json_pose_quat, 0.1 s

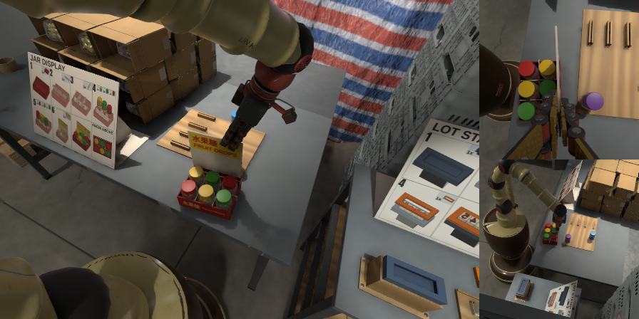R 486 8 219, -11 36 -93, 96 28 -1, 2. Base. Camera 136 -225 632, 57 33 -76, 54 -84 4
{"arm": {"position": [0.486, 0.008, 0.219], "rotation": [0.154, -0.590, -0.784, -0.112], "gripper": 0.002}, "base": [0.000, 0.000, 0.000]}

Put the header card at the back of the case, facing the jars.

{"arm": {"position": [0.484, 0.008, 0.210], "gripper": 0.000}}
